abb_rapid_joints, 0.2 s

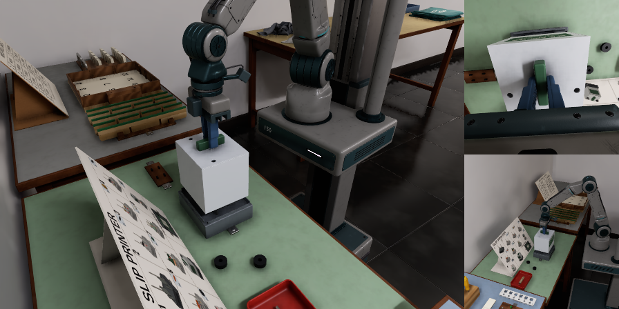R joints -16 16 -8 113 3 50 13, 495 70 222, 2 0 -100, 12 99 0, 16. Torso joints 495. Base. Camera 853 615 610, -51 -66 -55, -78 62 -2
MoveAbsJ [-15.6,16.3,-7.6,113.3,2.6,49.6,13.3], vmax, fine, tool0;
g_MoveTo 15.6;
Set_torso [494.5];
Set_base [0.0,0.0,0.0];

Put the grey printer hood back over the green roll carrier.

MoveAbsJ [-15.4,17.9,-7.4,114.5,2.9,46.8,13.0], vmax, fine, tool0;
g_MoveTo 0.0;
